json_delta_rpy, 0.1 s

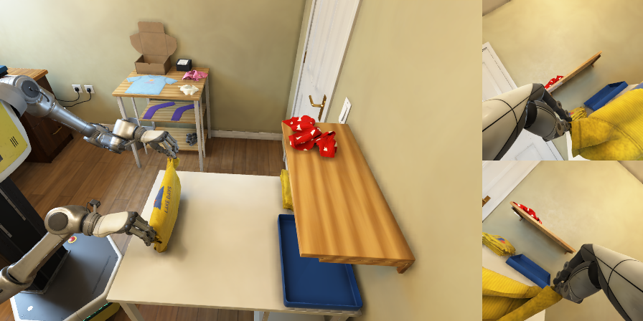R 675 -205 1005, 67 0 -75, 75 1 67, 0, tips 17 43 134, 26 54 136, 5 53 136, -11 51 131. L 647 194 991, 65 -11 -75, -74 13 -66, 0, tips 18 -47 133, 27 -57 136, 5 -42 131, -11 -51 131. Base. Camera 946 -632 1697, -1 76 -65, 100 4 4

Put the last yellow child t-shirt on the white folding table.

{"right": {"position": {"x": 10.7, "y": -0.1, "z": -9.8}, "rotation": {"roll": 0.0, "pitch": -0.8, "yaw": 0.0}}, "left": {"position": {"x": 10.9, "y": -0.3, "z": -10.0}, "rotation": {"roll": -0.2, "pitch": -0.6, "yaw": 0.0}}}
